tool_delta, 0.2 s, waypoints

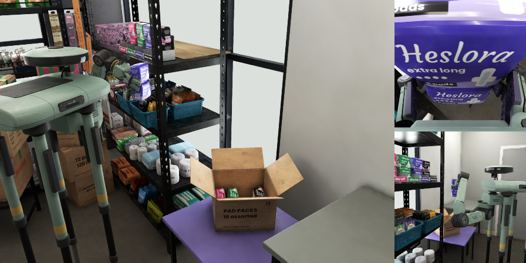R -280 416 1570, 84 46 -30, -34 0 -94, 86. Base. Camera 1641, -1 40 92, 100 2 0

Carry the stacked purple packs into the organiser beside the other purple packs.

R517448422526500487499 B500500500
